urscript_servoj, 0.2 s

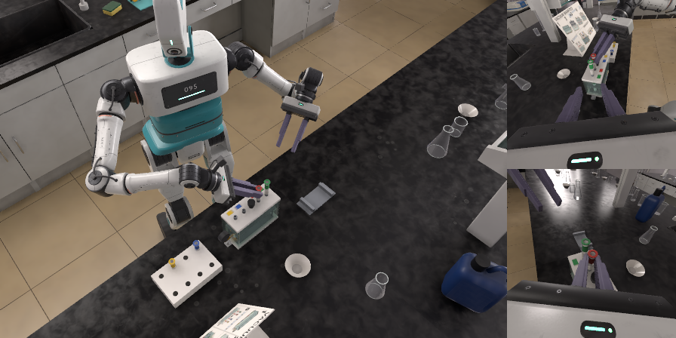R joints 67 31 -64 98 -94 51 -17, 528 62 191, 23 79 -57, 96 -28 0, 14. L joints 18 41 18 128 -93 94 -17, 435 227 243, 49 -66 -57, -81 -59 0, 46. Torso joints 360. Base. Camera 1233 -341 1357, -54 30 -79, 47 88 1
servoj([1.1697, 0.5385, -1.1225, 1.7056, -1.6366, 0.8976, -0.2979]) # right
rq_move(226) # right
servoj([0.3055, 0.7161, 0.3153, 2.2303, -1.6303, 1.6400, -0.3053]) # left
rq_move(164) # left
set_torso([0.360])
set_base([0.000, 0.000, 0.0000])

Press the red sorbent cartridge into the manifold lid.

servoj([1.1681, 0.5383, -1.1230, 1.7051, -1.6377, 0.8968, -0.2988]) # right
rq_move(194) # right
set_base([0.000, 0.000, 0.0003])
